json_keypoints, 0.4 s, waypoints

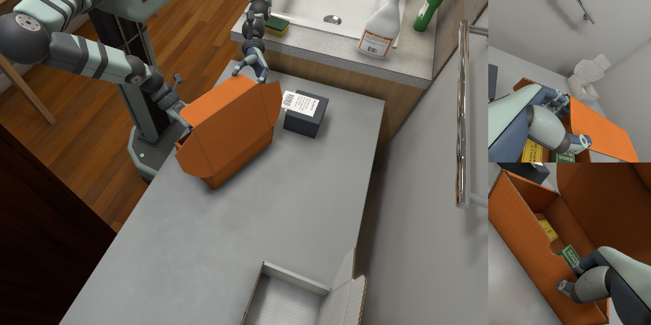R 430 -291 57, 16 -2 -99, 98 -13 17, 0, tips 14 34 104, 18 44 106, 3 43 104, -10 41 102. L 532 -172 218, -16 -99 0, -95 15 28, 45, tips 11 -10 105, 18 -67 106, 4 -67 106, -10 -67 102. Base. Camera 819 -721 773, -25 48 -84, 88 47 0
{"right": {"points": [410.8, -287.9, 175.1, 420.7, -289.5, 55.1, 440.2, -292.2, 58.4], "thumb": [13.8, 33.8, 103.6], "index": [18.0, 43.9, 106.0], "middle": [3.3, 42.6, 104.2], "ring": [-9.9, 40.7, 101.8]}, "left": {"points": [550.4, -53.3, 218.4, 501.1, -167.0, 227.3, 562.4, -176.7, 209.3], "thumb": [10.5, -10.1, 104.6], "index": [17.6, -67.2, 105.6], "middle": [3.5, -67.4, 105.5], "ring": [-10.4, -66.5, 102.0]}, "base": [0.0, 0.0, 0.000]}

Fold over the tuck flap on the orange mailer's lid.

{"right": {"points": [410.9, -287.7, 175.1, 420.9, -289.4, 55.1, 440.5, -292.1, 58.5], "thumb": [15.6, 59.3, 90.4], "index": [15.4, 23.0, 95.9], "middle": [4.2, 37.1, 101.3], "ring": [-9.3, 37.5, 100.3]}, "left": {"points": [560.2, -55.6, 231.1, 513.7, -168.1, 244.5, 553.5, -177.2, 218.0], "thumb": [12.6, -21.4, 103.5], "index": [17.4, -61.3, 104.4], "middle": [3.5, -64.2, 104.5], "ring": [-10.4, -66.7, 102.0]}, "base": [0.0, 0.0, 0.001]}
